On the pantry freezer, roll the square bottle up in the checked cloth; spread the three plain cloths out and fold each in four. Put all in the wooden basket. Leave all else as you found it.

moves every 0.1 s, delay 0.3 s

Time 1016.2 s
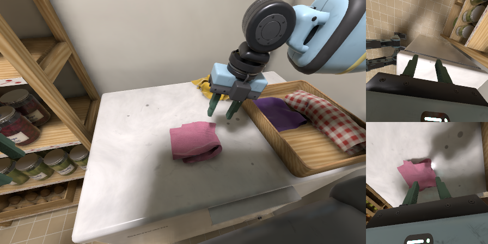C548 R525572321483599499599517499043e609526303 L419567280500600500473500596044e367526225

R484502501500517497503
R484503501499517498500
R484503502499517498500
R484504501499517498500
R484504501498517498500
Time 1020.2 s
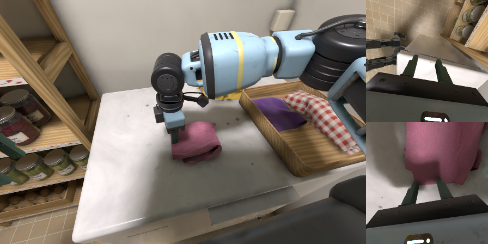C548 R493597322500600501531501405046e569527315 L419567281500600500473500596044e367526226

R500504501500500500509
hold
hold
hold
hold
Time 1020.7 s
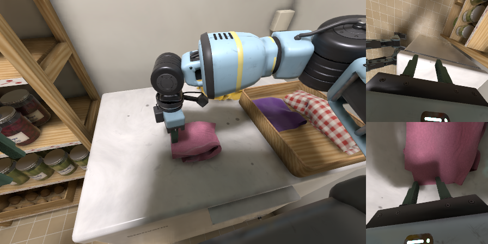C548 R493597322500600500530500405043e569528315 L419567281500600500473500596044e367526226

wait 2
R500503499501501501496
R501504498
R501504498500500500495
R501504498500500500500
R500503498501500500496
R501503498
R501504498500500501496
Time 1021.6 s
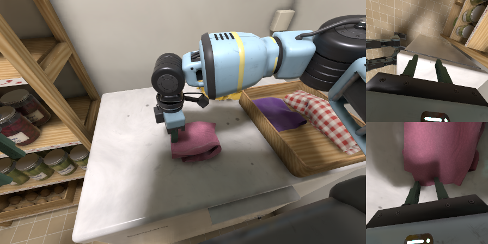C548 R493597321500600500530500405035e569528315 L419567281500600500473500596044e367526226

R501504497
R501503498500500500495
R501504498
R500504498500500500496
R501503497
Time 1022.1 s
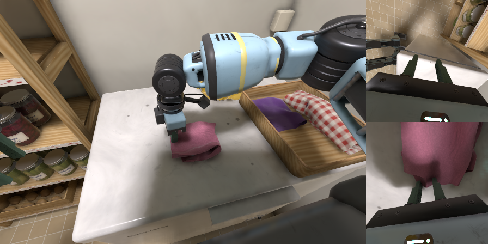C548 R493597321499600500530500405027e570527315 L419567281500600500473500596044e367526226

R501503498501500500495
R501504498
R501504497500500500494
R501504495
R501503495500500501497
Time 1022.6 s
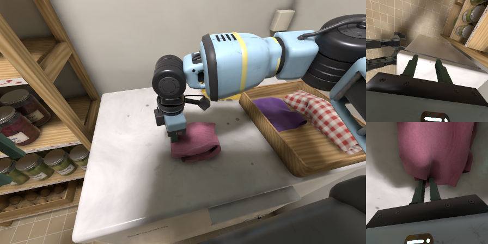C548 R493597319500600500530500405013e570527315 L419567280500600500473500596044e367526226

hold
R501504499
hold
hold
hold
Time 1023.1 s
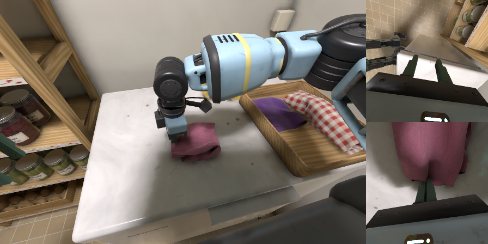C548 R494597317499600501530501405002e571527315 L419567280500600500473500596044e367526225

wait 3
R500496499500496499500
R498488500501491499500
R496478502502488500500
R496471502501486500500
R496469503501486500500
R496470504502487500500
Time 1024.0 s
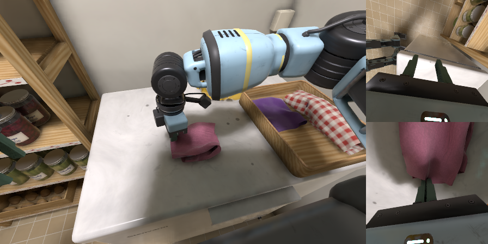C548 R493593317500600502538502408002e570526314 L419567280500600500473500596044e367526225

R497475503503485499500
R497480503504483499500
R497481504504483499500e497487496
R497480505505483499500e498487496 Le501498500
R497479504505482499500
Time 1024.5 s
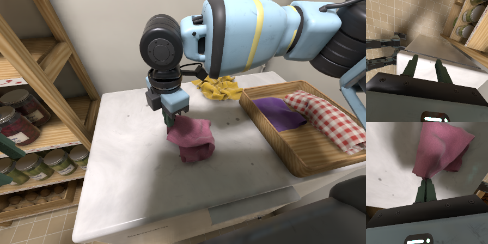C548 R491578319500600505562504422002e569520313 L419567280500600500473500596044e367526225

R497479504504482499500
R497479505504483498500
R497478506505483498500
R496478506505483499500
R496479506505482499500
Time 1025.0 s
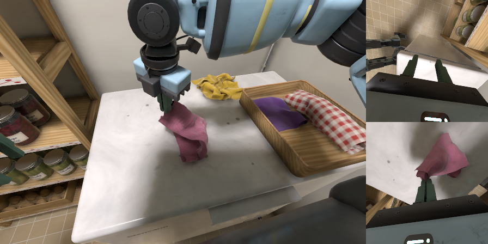C548 R490566321499599513585508447002e568514311 L419567280500600500473500596044e367525225

R496479506505482499500
R497480506504483499500e500490496
R497481506505483497500
R497482506506483496500
R496483506506484496500
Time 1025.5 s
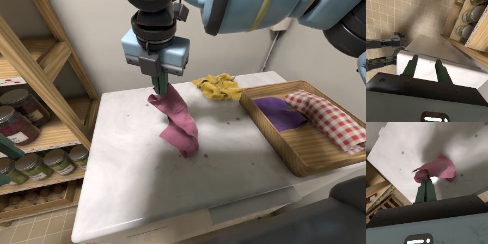C548 R487554325495598521597509479002e567509310 L419567280500600500473500596044e367525225

R496483507506484495500
R497483508506484495500
R497483507506483495500
R497483507506483495500
R496483508506484496500
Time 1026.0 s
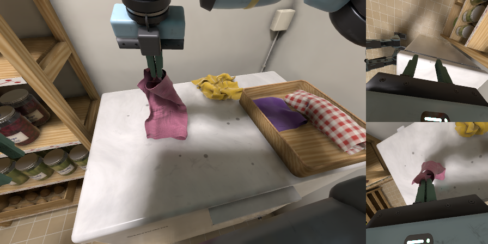C548 R485544328495596529599501512002e565505308 L419567280500600500473500596044e367525225

R496484508506484496500
R497484508507483495500e499491495
R497485508507483495500
R496485508506484496500
R496487507506484496500
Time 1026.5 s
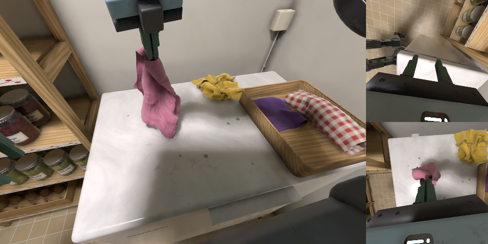C548 R484536332493593537592491539002e563502306 L419567280500600500473500596044e367525225

R496487507506484495500
R496487507506484494500
R496487507506485492500
R496488507506485492500
R496488507506485492500
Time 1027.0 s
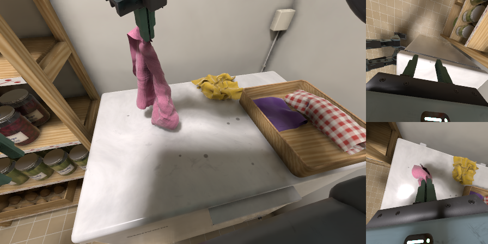C548 R482528336489589544574478564002e563499305 L419567280500600500473500596044e367525225

R497489507507485492500
R497489507507485492500e497493496
R496490507506485491500
R496490507506485491500
R496491507506485492500
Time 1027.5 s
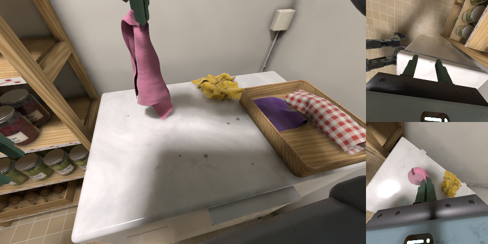C548 R479521340488585552545458579002e560497303 L419567280500600500473500596044e367525225

R497491506506485492500
R497492505506487493500
R497493505505488494500
R497496504504490495500
R498498503503493496500
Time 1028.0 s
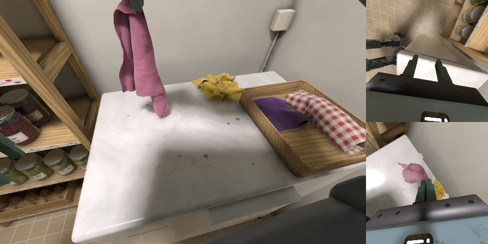C548 R477516344486581557517446582002e558495302 L419567280500600500473500596044e367525225

R499499501
hold
hold
hold
hold
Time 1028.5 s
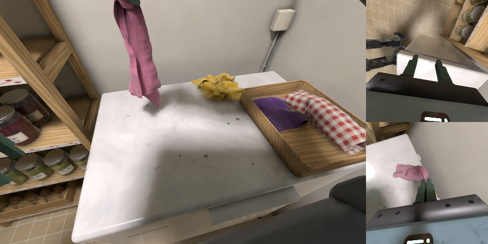C548 R476514345484579559499440580002e558495302 L419567280500600500473500596044e367525225

hold
hold
hold
hold
hold
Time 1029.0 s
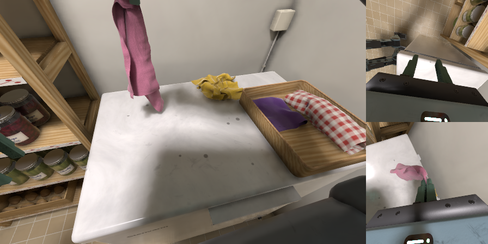C548 R476514345484579559500440580002e558495302 L419567280500600500473500596044e367525225

hold
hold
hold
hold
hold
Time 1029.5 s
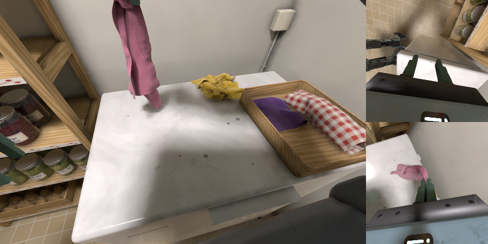C548 R476514345484579559500440580002e558495302 L419567280500600500473500596044e367525225

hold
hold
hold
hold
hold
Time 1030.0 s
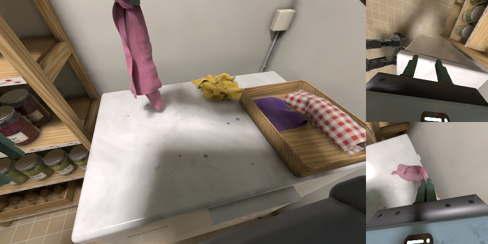C548 R476514345484579559500440580002e558495302 L419567280500600500473500596044e367525225

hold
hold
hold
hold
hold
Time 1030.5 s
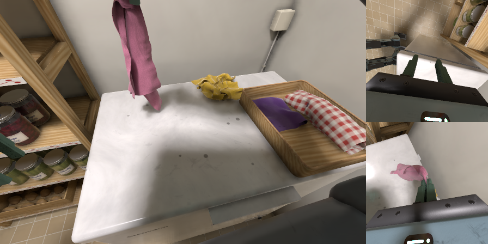C548 R476514345484579559500440580002e558495302 L419567280500600500473500596044e367525225

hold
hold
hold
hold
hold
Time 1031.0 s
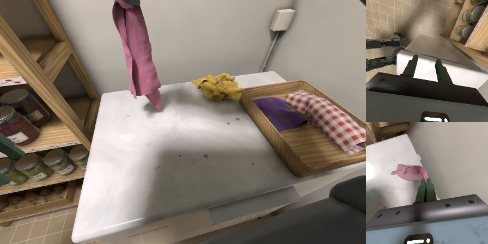C548 R476514345484579559500440580002e558495302 L419567280500600500473500596044e367525225

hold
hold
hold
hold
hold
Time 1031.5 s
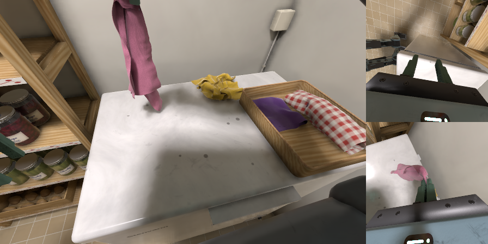C548 R476514345484579559500440580002e558495302 L419567280500600500473500596044e367525225

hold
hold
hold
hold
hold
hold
